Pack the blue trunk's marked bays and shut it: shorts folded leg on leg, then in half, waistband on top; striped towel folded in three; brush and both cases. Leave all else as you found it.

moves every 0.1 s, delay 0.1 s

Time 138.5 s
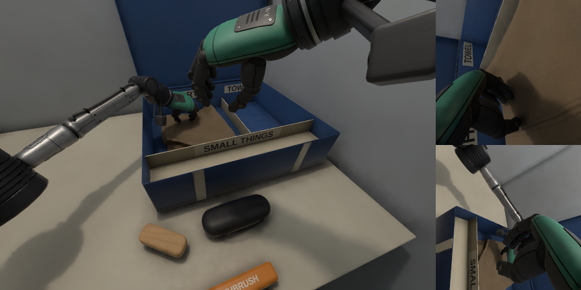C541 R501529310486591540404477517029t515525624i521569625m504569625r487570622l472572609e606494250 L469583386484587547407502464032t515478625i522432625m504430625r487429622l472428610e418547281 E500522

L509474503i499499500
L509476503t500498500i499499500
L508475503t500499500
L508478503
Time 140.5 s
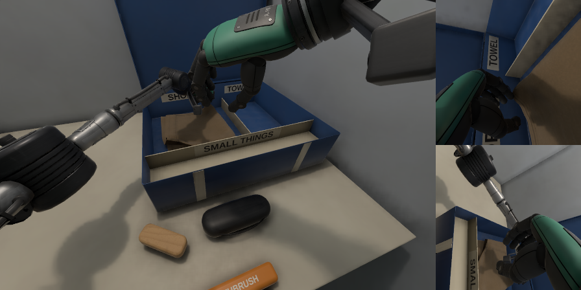C541 R501529310486591540404477517029t515525624i521569625m504569625r487570622l472572609e606494251 L485576401480581555417516447031t515477625i521431625m504430625r487429622l472428610e437544287 E500522

L502511502
L501511503
L502511503
L502511502
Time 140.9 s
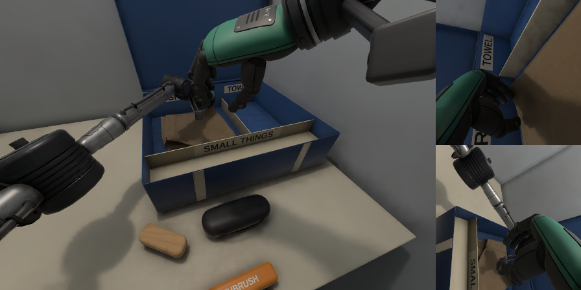C541 R501529310486591540404477517029t515525624i521569625m504569625r487570622l472572609e606494251 L485581402481581555417516447031t515477625i521431625m504430625r487429622l472428610e440545287 E500522

L502512502
L502511502
L501507501
Li501499500
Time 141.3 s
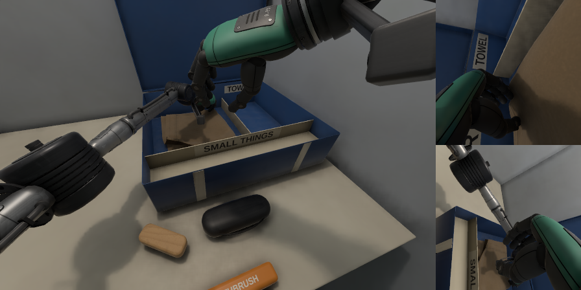C541 R501529310486591540404477517029t515525624i521569625m504569625r487570622l472572609e606494251 L486585403481581555417516447031t515476625i521430625m504430625r487429622l472428610e444546287 E500522

L500503500
hold
hold
Lt502500500
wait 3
L500501500t503500500
L499492498e490496501
